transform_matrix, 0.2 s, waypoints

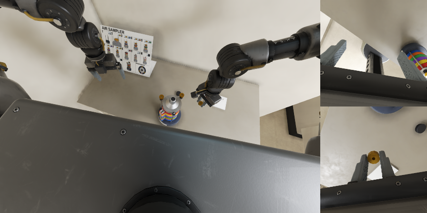R 403 -162 214, 0 0 -100, 75 66 0, 25. L 401 320 317, 0 0 -100, 29 -96 0, 110. Base. Camera 108 11 752, 39 8 -92, 20 -98 0
right matrix: -0.665 0.747 0.004 0.403 0.747 0.665 -0.004 -0.162 -0.006 0.000 -1.000 0.214; gripper: 0.025
left matrix: 0.956 0.295 0.000 0.401 0.295 -0.956 -0.001 0.320 0.000 0.001 -1.000 0.317; gripper: 0.110
base: 0.000 0.000 0.000

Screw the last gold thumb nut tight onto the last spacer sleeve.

right matrix: -0.880 0.475 -0.003 0.370 0.475 0.880 -0.006 -0.121 0.000 -0.007 -1.000 0.247; gripper: 0.000
left matrix: 0.956 0.295 0.001 0.400 0.295 -0.956 -0.002 0.320 0.000 0.002 -1.000 0.317
